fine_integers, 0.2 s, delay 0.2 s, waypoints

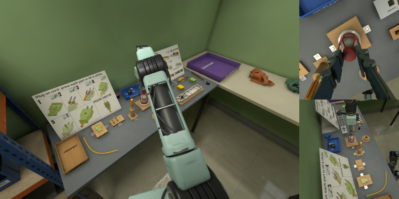R 701 0 945, 0 0 -100, 21 -98 0, 28. Camera 1 116 1518, 71 -16 -68, -22 -97 0
70106,21,94476,-31197,-3301,18,2800

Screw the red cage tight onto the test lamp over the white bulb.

70008,38,94273,-31393,763,173,36
